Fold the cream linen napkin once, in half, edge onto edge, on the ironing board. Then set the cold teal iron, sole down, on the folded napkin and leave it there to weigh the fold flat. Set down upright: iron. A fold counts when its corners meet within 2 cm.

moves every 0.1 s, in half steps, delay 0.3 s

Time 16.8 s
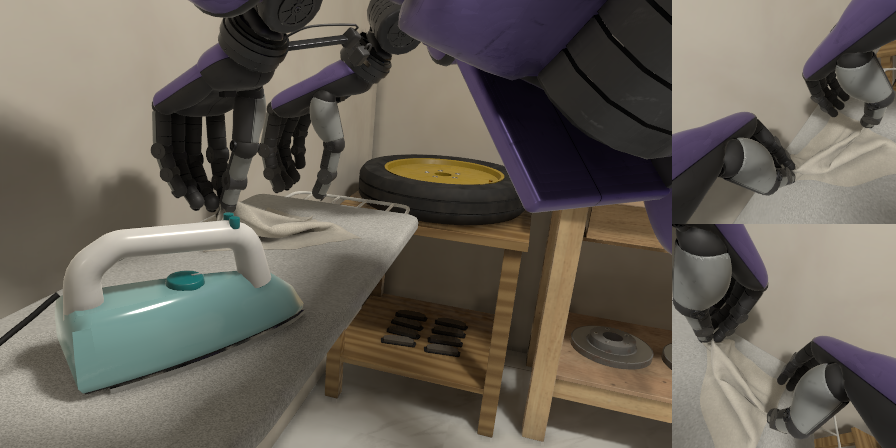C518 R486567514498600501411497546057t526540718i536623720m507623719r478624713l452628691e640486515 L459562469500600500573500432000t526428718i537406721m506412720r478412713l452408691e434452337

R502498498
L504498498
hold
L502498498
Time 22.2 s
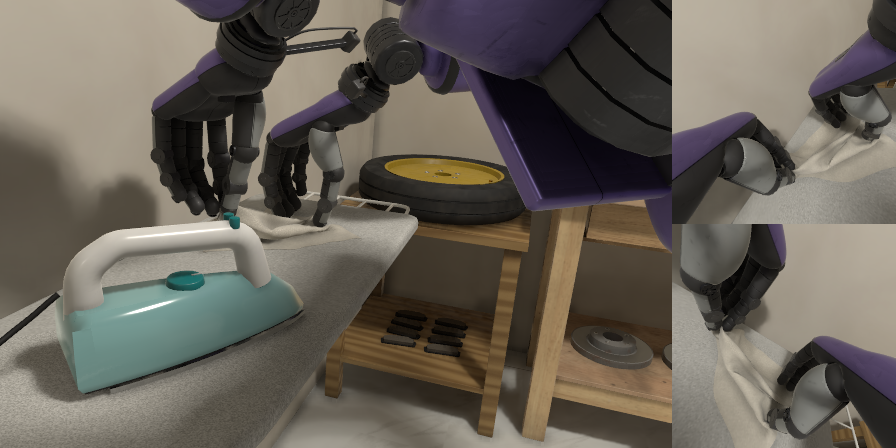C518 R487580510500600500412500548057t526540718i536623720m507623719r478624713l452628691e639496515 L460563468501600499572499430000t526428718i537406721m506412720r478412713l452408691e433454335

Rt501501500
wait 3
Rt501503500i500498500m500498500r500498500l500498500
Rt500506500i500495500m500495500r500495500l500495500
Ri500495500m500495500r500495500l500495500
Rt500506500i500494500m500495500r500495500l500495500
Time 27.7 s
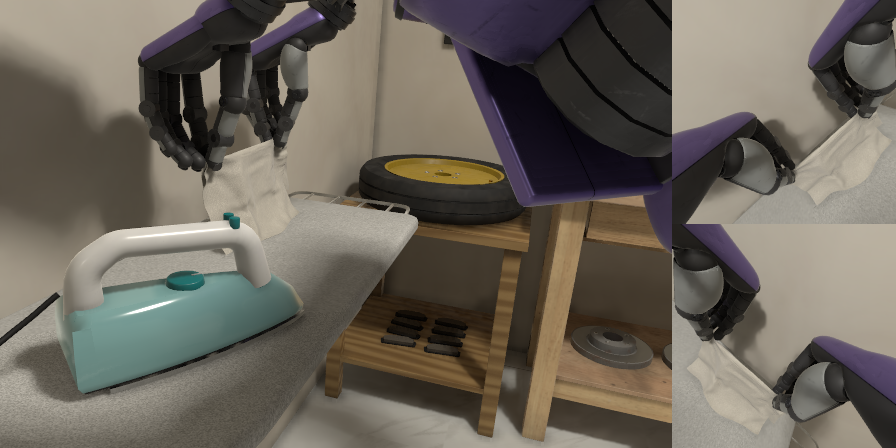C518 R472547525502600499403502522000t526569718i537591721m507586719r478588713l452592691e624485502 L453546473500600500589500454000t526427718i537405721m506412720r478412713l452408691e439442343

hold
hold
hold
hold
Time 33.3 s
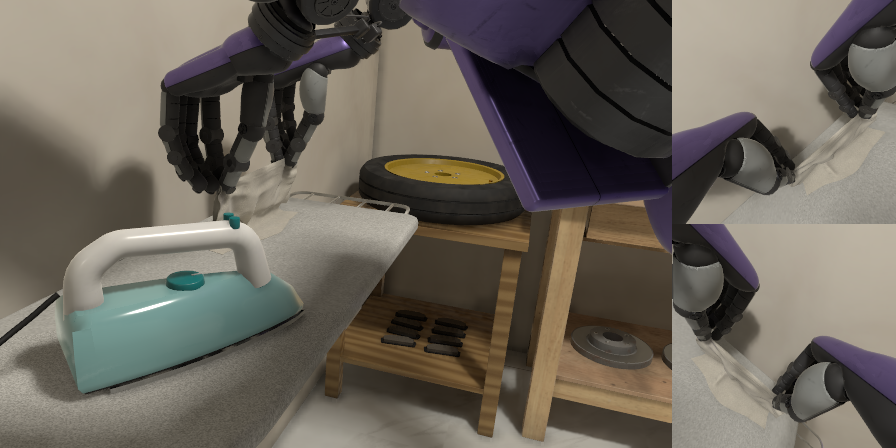C518 R479556522489599505404488524000t526569718i537591721m507586719r478588713l452592691e643491517 L460556470491599506588511455000t526427718i537405721m506412720r478412713l452408691e439443349

R570552478500498516500 L567546470506500519500
R562548479502498514500 L559540473504500518500
R554542480501498512500 L550536476502500514500e531548609
R544534483499496508500 L542530479499500512500e510570581
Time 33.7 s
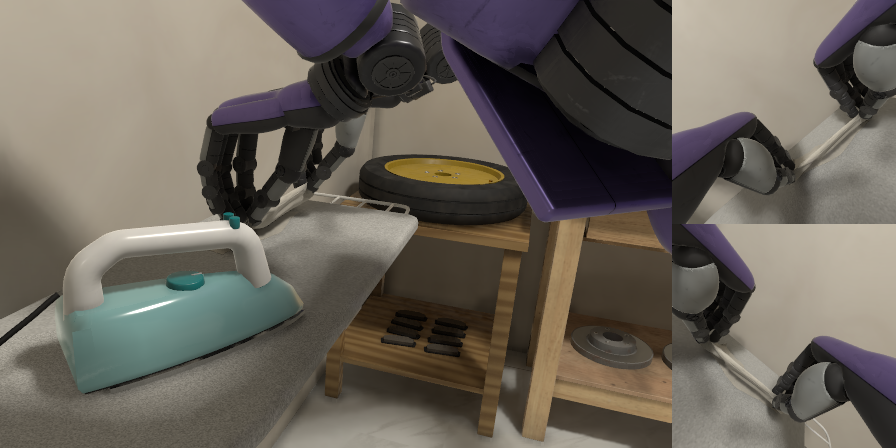C518 R491566518470595509408469523000t526569718i537591721m507586719r478588713l452592691e665505528 L472567466475596514585529457000t527427718i537405721m506412720r478412713l452408691e444443370

R532526484498496504500 L530526482499500508500e496578553
R521518491500498500500 L519518488498500504500e491564525
Le490534503
L501504494
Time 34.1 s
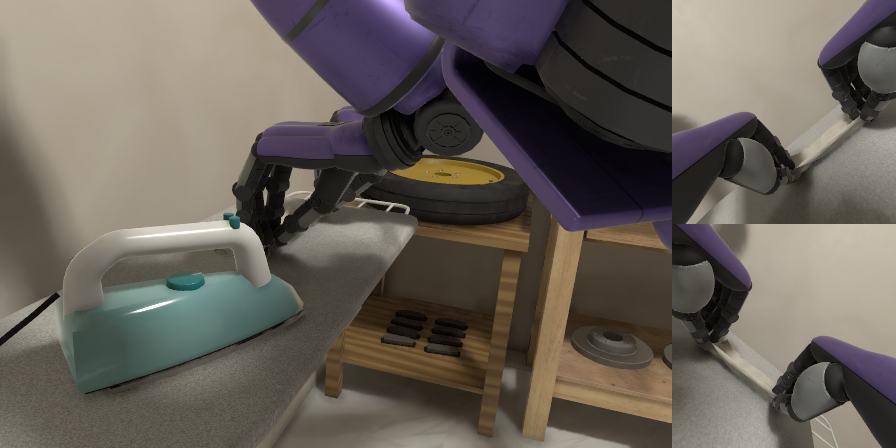C518 R502573514458590511413456521000t526569718i537591721m507586719r478588713l452592691e681523530 L482573462462590520580543459000t527427718i537405721m506412720r478412713l452408691e451452394

R504500498
L501500494500500498500
R504500500500500500500
hold
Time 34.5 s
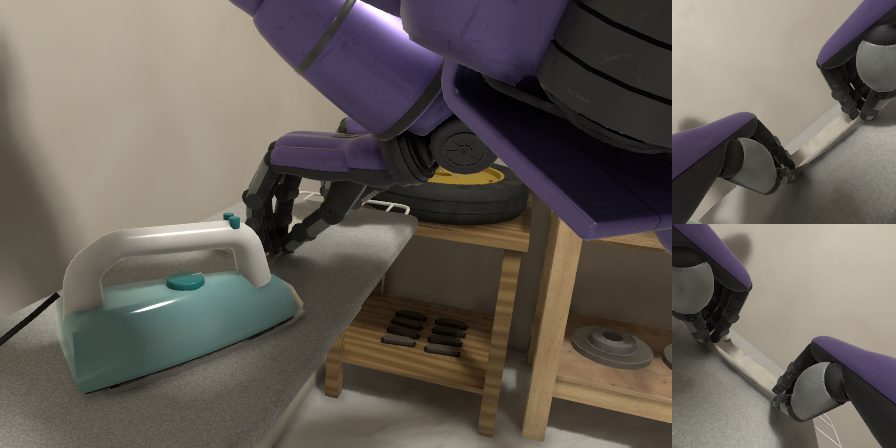C518 R504576513456589511413455521000t526569718i537591721m507586719r478588713l452592691e684526530 L485575461460589520579545459000t527427718i537405721m506412720r478412713l452408691e450460398

hold
hold
hold
R502498498 L502498498500500500500
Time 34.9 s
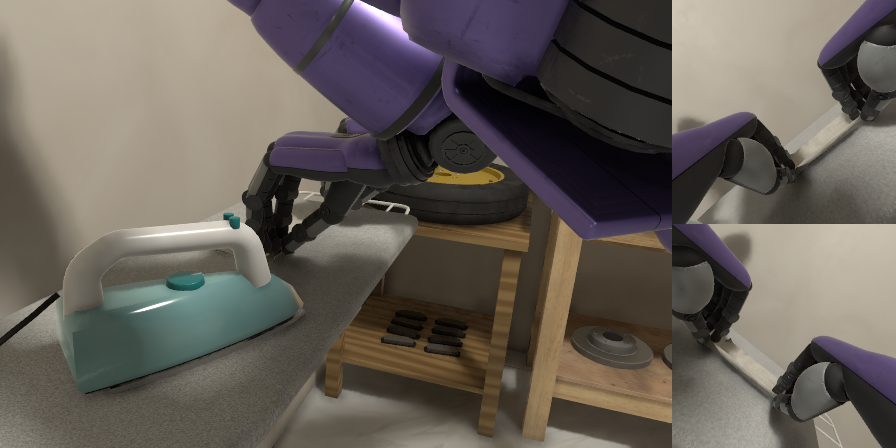C518 R504576513457590511413456521000t526569718i537591721m507586719r478588713l452592691e684526530 L485575461461590520580544459000t527427718i537405721m506412720r478412713l452408691e449460397

hold
hold
hold
R502498498 L502498498500500500500
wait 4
Rt503524491i498485494m500496498r500502500l500502500 Lt502476491i499517494m501505497r500499500l500498500
Rt502510495i499497497m500506499r499509500l499509501 Lt501492495i499505496m501495498r499491500l499491500
Rt501493499i499510500m500514500r500516500l500515500 Lt500510499i499491499m501486500r500484500l500488500
Rt501487501i500515500m500514500r500516500l500511500 Lt499516500i499484501m500482500r500484500l498485500
Rt500484502i500515499m500515501r500511500l501510500 Lt499519502i500488500m500486501r500490500l501490500
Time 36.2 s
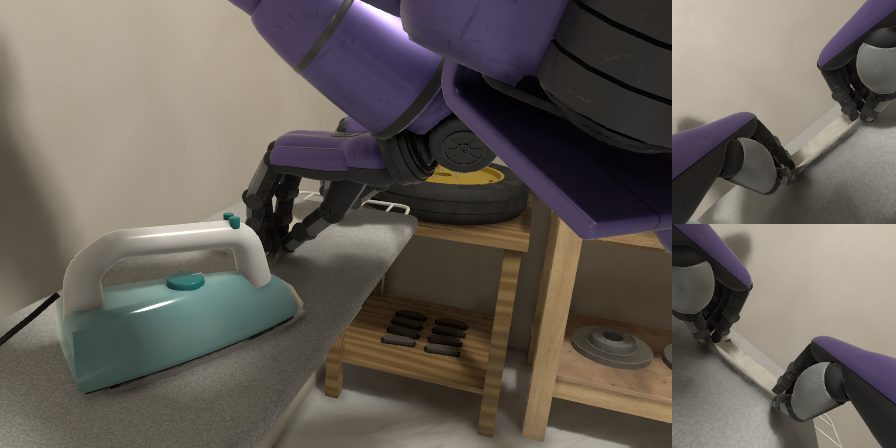C518 R504576513457590511413456521000t526569718i537591721m507586719r478588713l452592691e683526530 L485575461461590521580544459000t527427718i537405721m506412720r478411713l452408691e449459397

Rt500492501i500507499m500508501 Lt499509501i500496499m500494500l501493500
Rt500498500r500501500l500504500 Lt500502500i500502499
hold
Lt500499500
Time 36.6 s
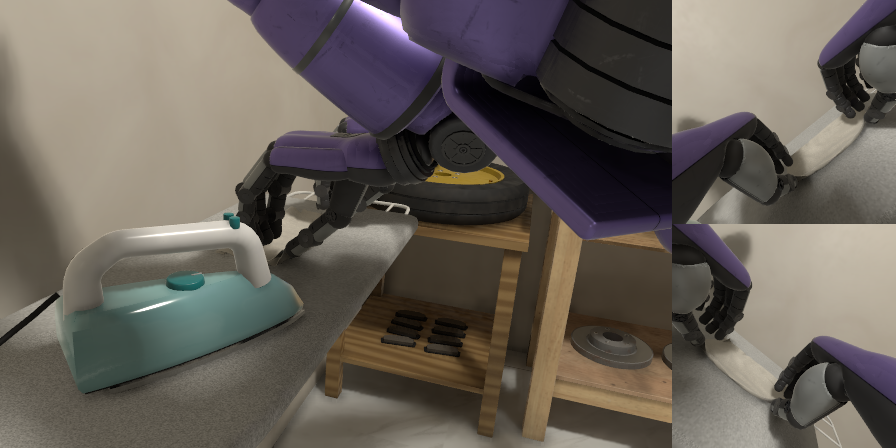C518 R504576514457590511413456521020t527558717i537606720m507603718r478607713l452608691e684526530 L485575461461590521580544459023t526442717i537391720m507394719r478393713l451391691e449459397

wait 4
R500498496 L502500498498500500500
hold
hold
hold
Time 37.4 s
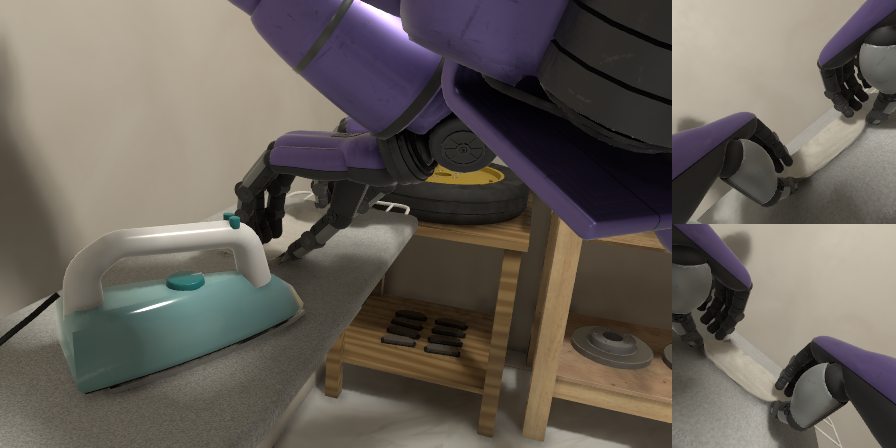C518 R504576513457590511413456521025t527556717i537607719m507607719r478608713l452612691e684526530 L485575461461590521580544459024t526444718i537393719m507393719r478392713l452388691e449459397

R509494495500500498500t500492500i500509500m500509500r500509500l500509500 L509494493500500498500t500508500i500491500m500491500r500491500l500492500
R519486492497500494500t500496500i500504500m500505500r500505500l500505500 L515488488497500494500t500504500i500495500m500495500r500495500l500496500
R525464489497500488500t500489500i500510500m500511500r500511500l500511500 L521468488495500491500t500511500i500489500m500490500r500489500l500490500
R521444489496500480500t500491500i500509500m500509500r500509500l500509500 L519446492492500485500t500510500i500491500m500491500r500491500l500491500
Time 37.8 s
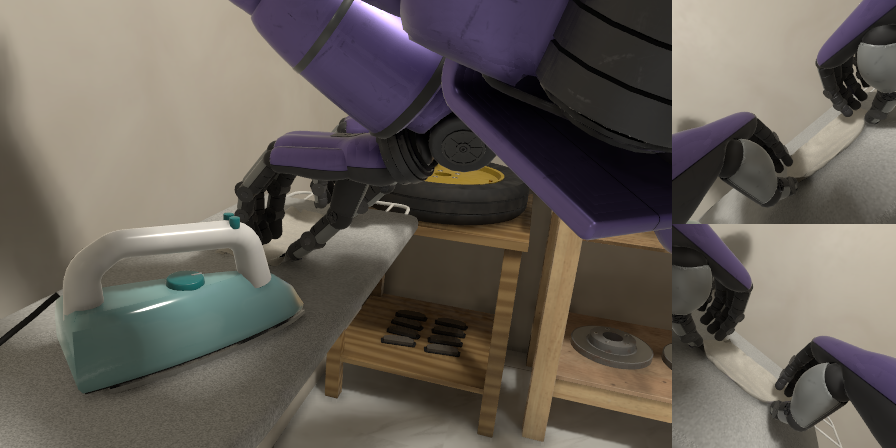C518 R504576513457590511413456521025t527556717i537607719m507607719r478608713l452612691e683526530 L485575461461590520580544459024t526444718i537393719m507393719r478392713l452388691e449459397

R500424496493500475500e448400502 L502426498489500477500
R480412502492500469500t500497500e422392491 L480414504487500471500
R466404506492498467500e407388479 L467406512486500469500
R461400509494500468500 L461404515489500471500e461494372
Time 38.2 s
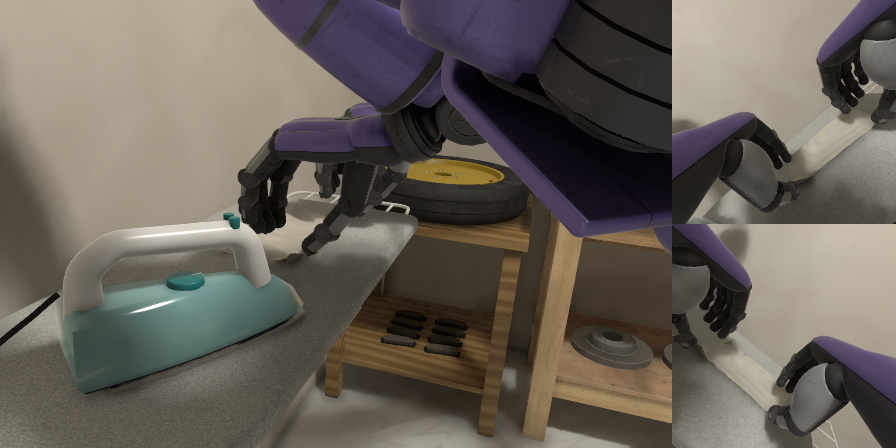C518 R508571512462592509411461522044t526547718i537617719m507617719r478618713l452622691e684516532 L488571459466592517582538458044t526453718i537383719m507383719r478382713l452379692e448454391

R465408510497502474500 L465410514491502475500
R471428507498502480500 L471426509493502479500
R478450505499502490500 L479448507498500486500
R490470503502502496500 L488468503501500494500
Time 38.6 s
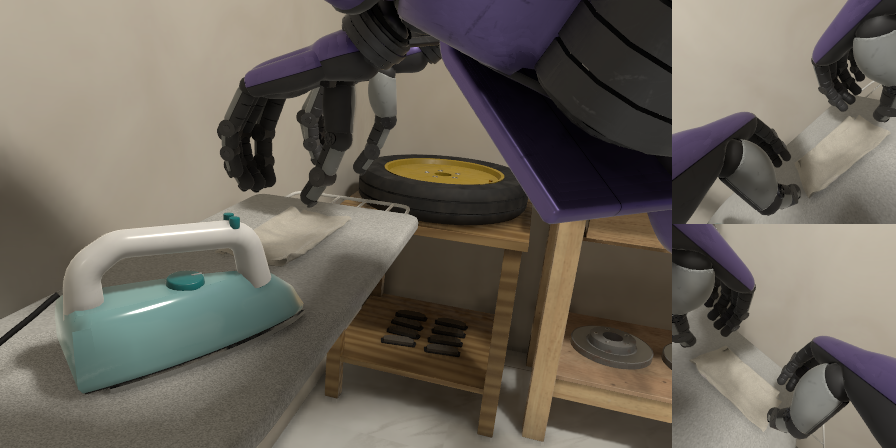C518 R504550514488599502403488522054t526542718i537622719m507622719r478623713l452627691e665491528 L484550461488599505588513455054t526459718i537378720m507378719r478377713l452374691e440446361

R498486500 L496484500502500500500
hold
R502498498
hold
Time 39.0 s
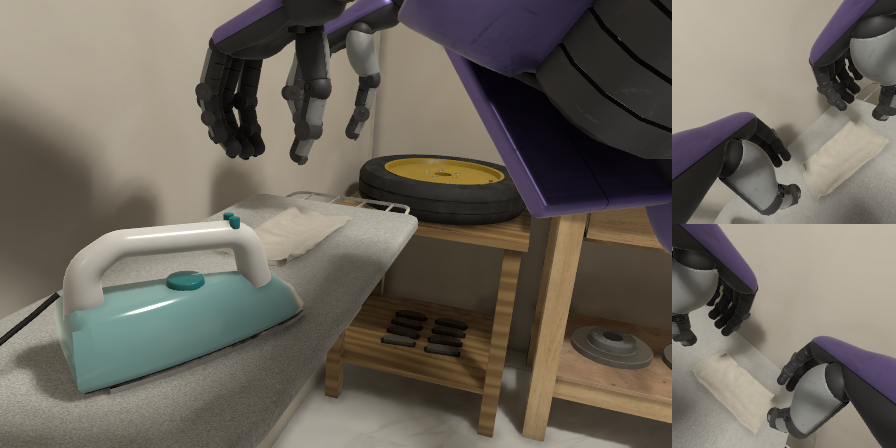C518 R500539515501600498403501522054t526542718i537622719m507622719r478623713l452627691e652481521 L480539462501600499589499454055t526459718i537378720m507378719r478377713l452374691e437446348

R502498498
hold
R504504498t500502500r500497500l500497500 L504502498t501498500i500501500r500503500l500503500
R508512497500500496500t501508499i500497500m500498500 L506512497500500498500t501492499i500504499m500502500
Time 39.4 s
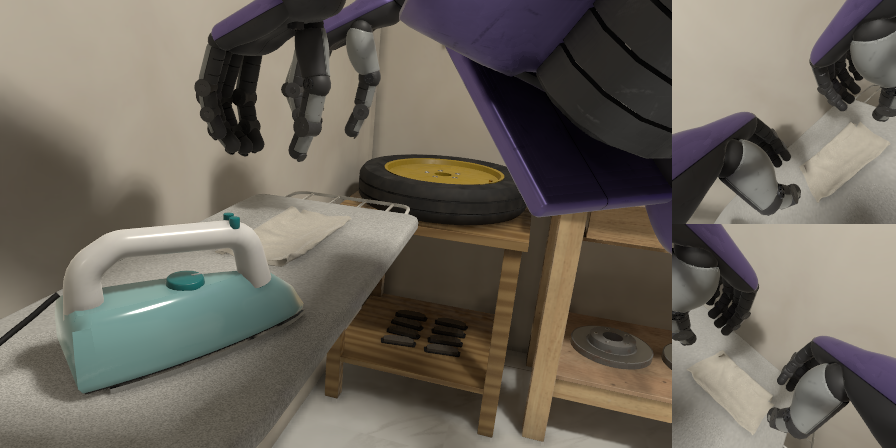C518 R499538515500600500403500523054t526542718i537622719m507622719r478623713l452627691e653480521 L479538462500600500589500454055t526459718i537378720m507378719r478377713l452374691e437446348

R514530498497500492500t500502500i500500501m501500500 L511530495497500494500t500498500i500501500m500501500e495522529
R520552500497500488500t500507499i500496500m500498500e485528496 L517552494495500489500t500493499i500504500m500502500e492530533
R529574503496500484500t499498501i500498500e485532496 L521574493492500485500t500502500i500501500m500502500
R536586502496500482500t500503500i500497499 L525588491492500483500t500497500i500502500e500514534
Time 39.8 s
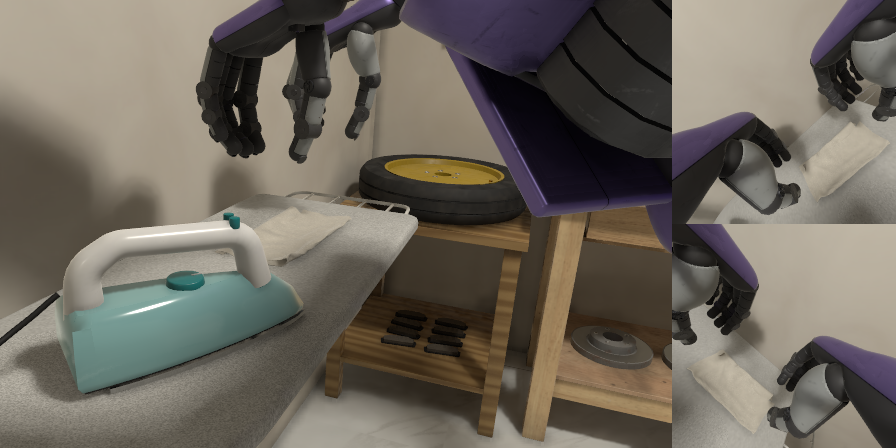C518 R500539515501600500403501523051t527545717i537621719m507622719r478621713l452624691e653481522 L480540462501600500589499454050t526456717i537380719m507378719r478380713l452376692e437446348

R536588502496500482500t500496500i500501500 L527592489492500483500t500503501i500499500e502512536
R532582500496500484500t500497500i500501500 L523580491494500487500e498520536
R520572500499500490500 L515570492497500492500e504506538
R510564499 L507560495e506500538
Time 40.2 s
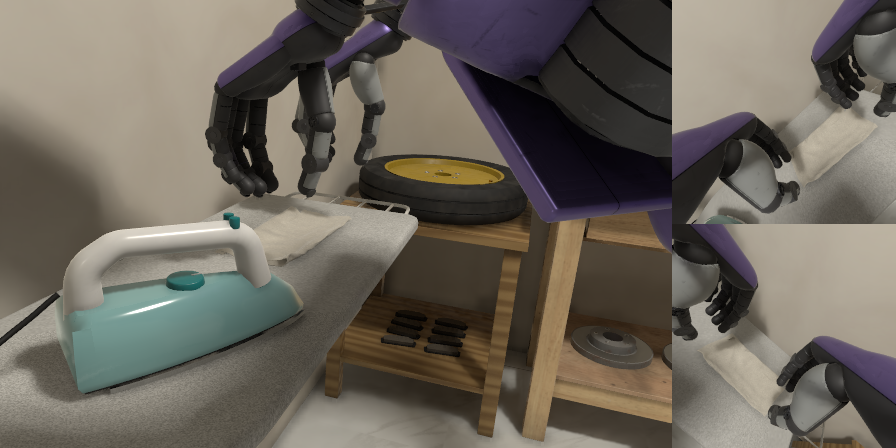C518 R507555516512599497403512523046t526547718i537618719m507620719r478620713l452624691e652485522 L485555460511599493588487454045t526453717i537382719m507381719r478380713l452377692e436450352

R506550497502500498500 L504546496502498500500t500501500e504508534
R502530498 L502530498
R502520496 L500520498
R502514498 L502514498
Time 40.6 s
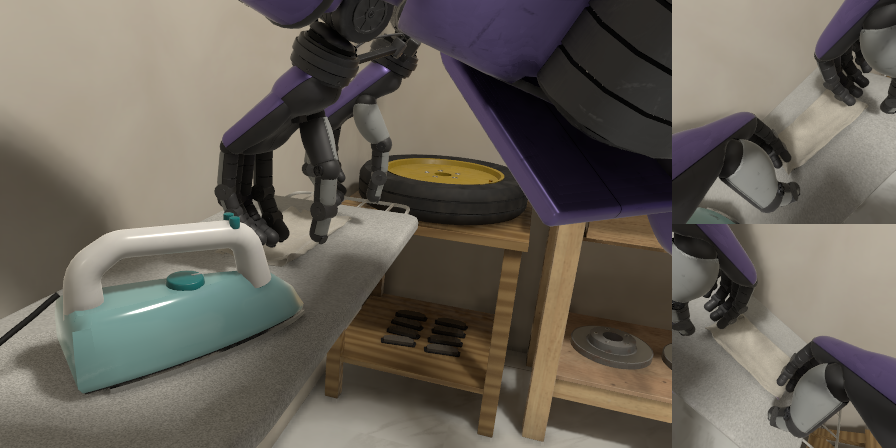C518 R512572516520598495405521522049t526545717i537619719m507620719r478620713l452624691e651493522 L489572459518598489587479455047t526454718i537381719m507381719r478380713l452377692e436452357

R502508498 L504510496
R502504498 L502504498
hold
hold
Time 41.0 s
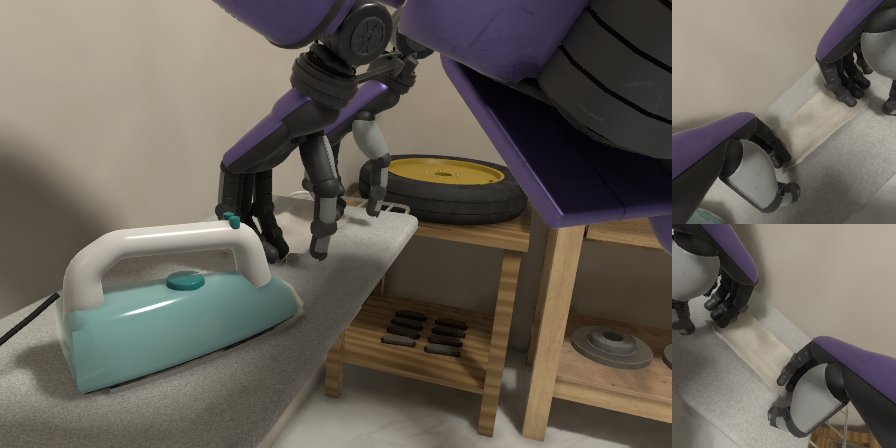C518 R512578516521598495405521523049t526545717i537619719m507620719r478620713l452624691e651496522 L489578459518598490587479455048t526455718i537381719m507381719r478380713l452377692e436453359

Ri500501501 Li501498501
hold
hold
R507504495 L507504495
